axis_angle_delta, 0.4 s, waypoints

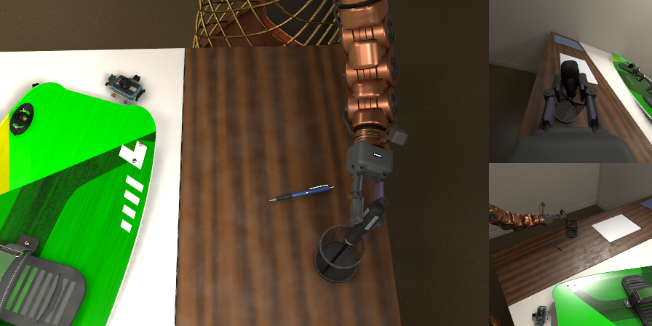R 542 723 143, 80 59 -5, 56 -73 39, 27. Camera 954 839 1082, -32 -33 -89, -70 72 -1

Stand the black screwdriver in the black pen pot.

position: 0.0 0.0 0.0; rotation: 0.18 0.98 0.11 0.4; gripper: 5.0
